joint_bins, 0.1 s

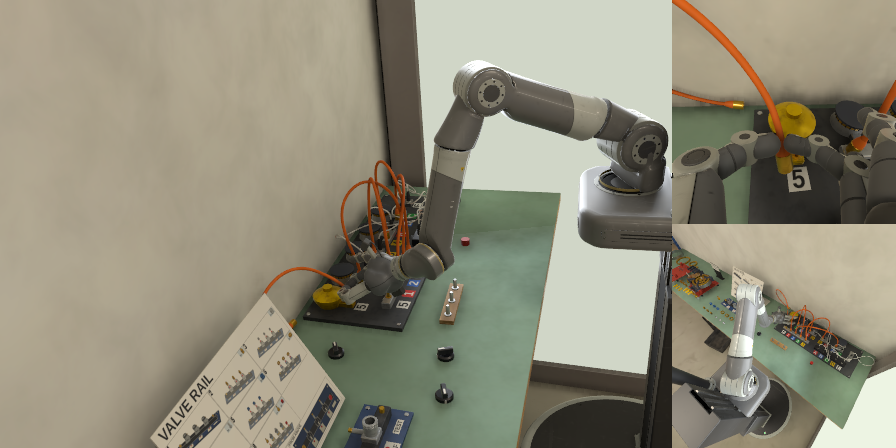R joints -27 57 4 108 64 -62 89, 717 195 88, 86 -17 -48, -17 -98 4, 3, tips 0 -16 158, 30 93 177, 0 10 162, -30 93 176. Torso joints 879. Base. Camera 176 1547 1019, 33 -83 -46, -94 -31 -12

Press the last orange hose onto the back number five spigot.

128 127 129 128 127 128 129 0 128 128 128 128 128 128 128 128 128 128 128 128 128 128 128 128
